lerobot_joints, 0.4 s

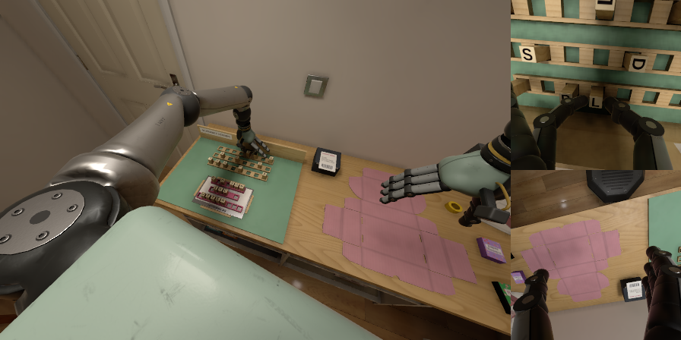R joints 143 41 -124 123 -73 34 76, 436 -212 375, 0 0 -100, 0 100 0, 126, tips 0 -75 145, 23 74 147, 0 74 147, -23 74 147. L joints 83 32 -109 46 -66 16 25, 656 362 56, 1 -9 -100, -14 99 -9, 21, tips 0 20 145, 23 -102 129, 0 -18 147, -23 -103 129. Torso joints 795. Base. Head 28 53. Camera 122 35 714, 53 28 -80, 47 -88 0
{"right_j1.pos": 143.3, "right_j2.pos": 40.8, "right_j3.pos": -123.7, "right_j4.pos": 122.9, "right_j5.pos": -72.9, "right_j6.pos": 34.4, "right_j7.pos": 75.6, "right_grip.pos": 100, "right_thumb_x.pos": 0.0, "right_thumb_y.pos": -75.3, "right_thumb_z.pos": 145.1, "right_index_x.pos": 23.0, "right_index_y.pos": 73.6, "right_index_z.pos": 146.7, "right_middle_x.pos": 0.0, "right_middle_y.pos": 73.6, "right_middle_z.pos": 146.7, "right_ring_x.pos": -23.0, "right_ring_y.pos": 73.6, "right_ring_z.pos": 146.7, "left_j1.pos": 82.7, "left_j2.pos": 32.0, "left_j3.pos": -109.1, "left_j4.pos": 45.6, "left_j5.pos": -66.5, "left_j6.pos": 15.6, "left_j7.pos": 25.3, "left_grip.pos": 16, "left_thumb_x.pos": 0.0, "left_thumb_y.pos": 20.1, "left_thumb_z.pos": 145.1, "left_index_x.pos": 23.0, "left_index_y.pos": -102.3, "left_index_z.pos": 129.4, "left_middle_x.pos": 0.0, "left_middle_y.pos": -18.2, "left_middle_z.pos": 146.7, "left_ring_x.pos": -23.0, "left_ring_y.pos": -102.6, "left_ring_z.pos": 129.1, "t1.pos": 795.2, "forward.pos": 0.0, "left.pos": 0.0, "turn_left.pos": 0.0, "pan.pos": 27.9, "tilt.pos": 52.6}

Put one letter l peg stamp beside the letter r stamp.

{"right_j1.pos": 143.3, "right_j2.pos": 40.8, "right_j3.pos": -123.7, "right_j4.pos": 122.9, "right_j5.pos": -72.9, "right_j6.pos": 34.4, "right_j7.pos": 75.5, "right_grip.pos": 100, "right_thumb_x.pos": 0.0, "right_thumb_y.pos": -75.3, "right_thumb_z.pos": 145.1, "right_index_x.pos": 23.0, "right_index_y.pos": 73.6, "right_index_z.pos": 146.8, "right_middle_x.pos": 0.0, "right_middle_y.pos": 73.6, "right_middle_z.pos": 146.8, "right_ring_x.pos": -23.0, "right_ring_y.pos": 73.6, "right_ring_z.pos": 146.8, "left_j1.pos": 82.2, "left_j2.pos": 31.8, "left_j3.pos": -109.2, "left_j4.pos": 45.1, "left_j5.pos": -66.0, "left_j6.pos": 15.6, "left_j7.pos": 25.2, "left_grip.pos": 0, "left_thumb_x.pos": 0.0, "left_thumb_y.pos": 15.6, "left_thumb_z.pos": 144.2, "left_index_x.pos": 23.0, "left_index_y.pos": -102.3, "left_index_z.pos": 129.4, "left_middle_x.pos": 0.0, "left_middle_y.pos": -11.9, "left_middle_z.pos": 145.0, "left_ring_x.pos": -23.0, "left_ring_y.pos": -101.6, "left_ring_z.pos": 130.1, "t1.pos": 795.1, "forward.pos": -0.1, "left.pos": 0.1, "turn_left.pos": 0.0, "pan.pos": 27.9, "tilt.pos": 52.6}
